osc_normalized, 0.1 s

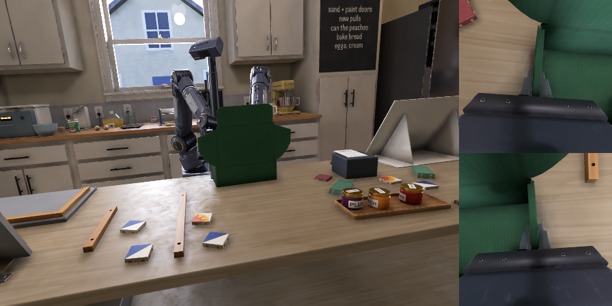R 518 -105 848, 50 -1 -86, 1 -100 1, 9. L 516 120 846, 50 0 -87, 0 -100 0, 9. Base. Camera 1424 -221 1142, -96 19 -22, 21 98 -6

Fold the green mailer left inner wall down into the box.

[0.000, 0.000, 0.000, 0.000, 0.000, 0.000, 0.88, 0.000, 0.000, 0.000, 0.003, 0.003, 0.003, 0.88, 0.000, 0.000, 0.000]
